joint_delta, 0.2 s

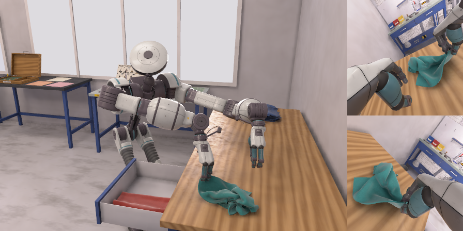R joints 140 25 -114 86 73 -73 92, 893 -78 893, -8 3 -100, 89 -46 -9, 0, tips 21 45 154, 30 66 156, 5 64 155. L joints 110 32 -58 70 71 -71 -2, 967 155 941, 0 0 -100, -83 56 0, 39, tips 21 -28 153, 30 -87 154, 6 -87 154. Torso joints 320. Base. Camera 1837 -827 1587, -81 49 -31, 52 85 0

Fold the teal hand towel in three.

R519507480568447483574500t506540482i499473488m502488493 L499500500499500501499499t500501500i500499500m500500500 B500500500
